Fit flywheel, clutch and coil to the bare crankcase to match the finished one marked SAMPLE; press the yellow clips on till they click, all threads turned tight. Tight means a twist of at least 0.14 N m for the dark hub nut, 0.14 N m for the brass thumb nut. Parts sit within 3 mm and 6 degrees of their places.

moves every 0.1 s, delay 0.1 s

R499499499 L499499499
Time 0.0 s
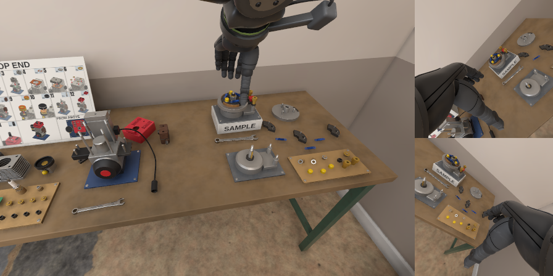C543 R604552314500600500497500600081t513490603i518589604m503590605r489590602l476588586e625530221 L515542334500600500504500400081t513510603i518411604m503410605r489410602l476412586e447490277

hold
Ri501500500r500491501l500498501
Rm501500500r500464495l502480506
Ri502500500m502500500r502446473l505455497
Rr502457456l506449473
Rl503468461
Rl502490471
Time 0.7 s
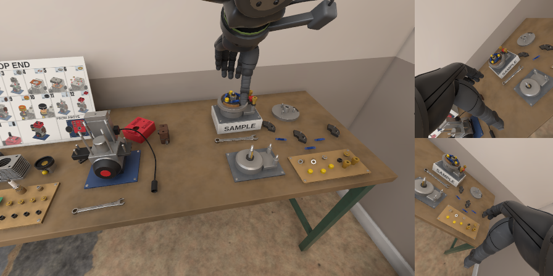C543 R604552314500600500497500600081t513490603i520589604m505590605r491534569l482535573e625530221 L515542334500600500504500400081t513510603i518411604m503410605r489410602l476412586e447490277

Rl500500486
Rr500500496
Rr500500498l500500498 L493502498
Rr500500498l500500499 L484504497500501500500
Rr500500499 L472508495500502500500
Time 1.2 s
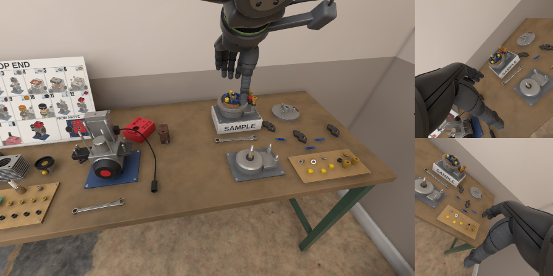C543 R604552314500600500497500600081t513489603i520589604m505590605r491533557l482533551e625530221 L514543334500600500504500400081t513510603i518411604m503410605r489410602l476412586e445490277

L461510494500503500500
L451514493500504500500e455501492
Rr500501499 L444516492500504500500e448504489
L438518491500504500500e443508486
L435519490500505500500e438516486
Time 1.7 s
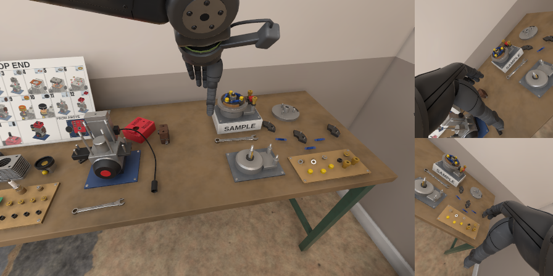C543 R604552314500600500496500600081t513489603i520589604m505590605r491534556l482533551e625530221 L497548332500600501499501400081t513510603i518411604m503410605r489410602l476412586e426491273

L433520490499505500500e432527489
L432521490499505500500
L432521491499505500500
L432521491500505501500e435547479
L432520491500505501500
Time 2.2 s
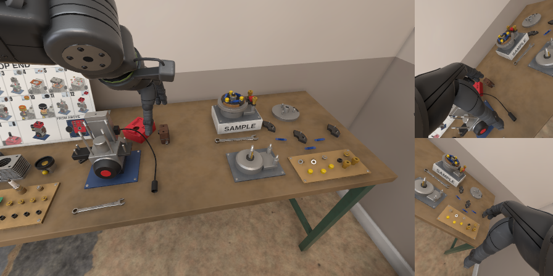C543 R604552314500600500496500600081t513489603i520589604m505590605r491534555l482533551e625530221 L469557328501600500491500400081t513510603i518411604m503410605r489410602l476412586e398505266

L431521490500505501500
L432521490500505501500
L432521490499505501500e457562462
L432521491499504501500
L431521491499504501500
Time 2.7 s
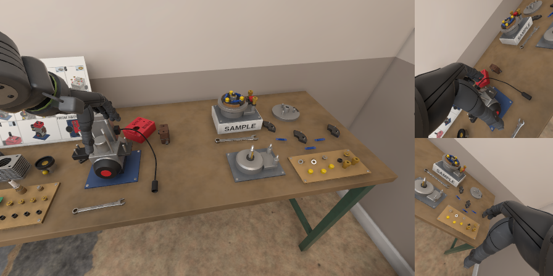C543 R605552314500600500496500600081t513489603i520589604m505590605r491534555l482533551e625530222 L441566324501600501484501401081t513510603i518411604m503410605r489410602l476412586e377530251

L431521491500504501500
L431521491500505501500
L433521491500505501500
L435520491499505501500
L440518492499504501500
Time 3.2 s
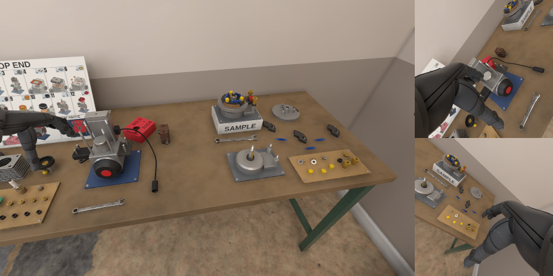C543 R605552314500600500496500600081t513489603i520589604m505590605r491534555l482533551e625530222 L413575321501600501477501403081t513510603i518411604m503410605r489410602l476412586e371553234

L447516493500503501500
L456512494500503501500
L465510495
L476506496
L487503497
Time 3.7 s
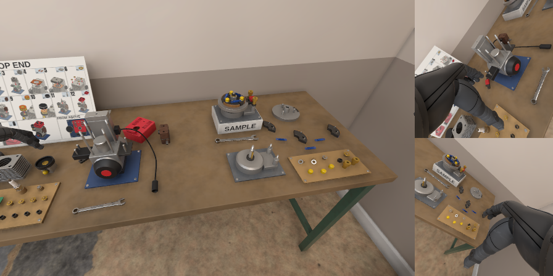C543 R605552314500600500496500600081t513489603i520589604m505590605r491534555l482533551e626530222 L393581319501600500472500404081t513510603i518411604m503410605r489410602l476412586e372560227

hold
L499500499500500500500
hold
hold
R500491499e498493499
R500483499e496488499 L500499499
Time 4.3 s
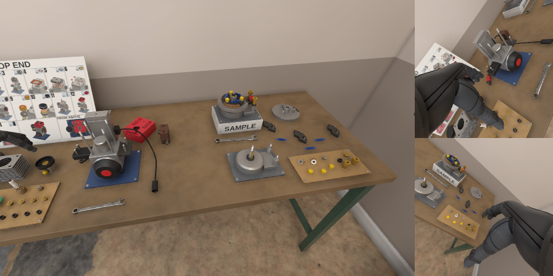C543 R605552314500600500497500600081t513489603i520589604m505590605r491534555l482533551e625529222 L391581318500600500472500404081t513510603i518411604m503410605r489410602l476412586e372561227

R500477498e495485501
R500477498e494484500
R500483499e495487500
hold
R500496499
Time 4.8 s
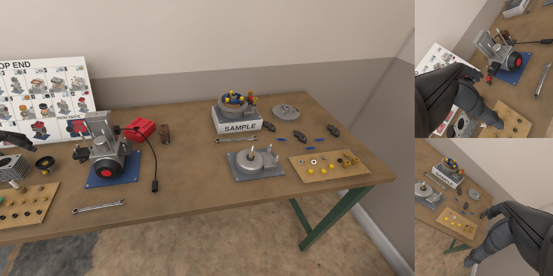C543 R605545314500600500497500600081t513489603i520589604m505590605r491534555l482533551e624524222 L391581318500600500472500404081t513510603i518411604m503410605r489410602l476412586e372561227

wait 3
R500500499
hold
hold
R500500498
hold
hold
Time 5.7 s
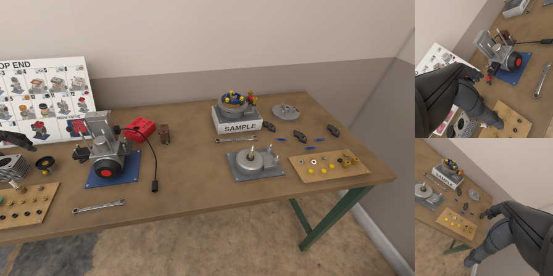C543 R604544314500600500496500600081t513489603i520589604m505590605r491534555l482533551e623524222 L391581318500600500472500404081t513510603i518411604m503410605r489410602l476412586e372561227

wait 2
R499500499500501502500
R494501500500502508500
R485503500500504516500
R476504501499507527500
R466503501496510537500
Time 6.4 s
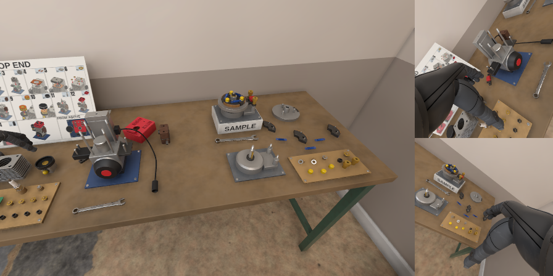C543 R601545314489599500499500600081t513489603i520589604m505590605r491534555l482533551e624525222 L391581318500600500472500404081t513510603i518411604m503410605r489410602l476412586e372561227

R458499502493512548500
R451493502488514557500
R447484503482516566500e509527510
R446473503474516574500e509529512
R449462505464515581500e509532517
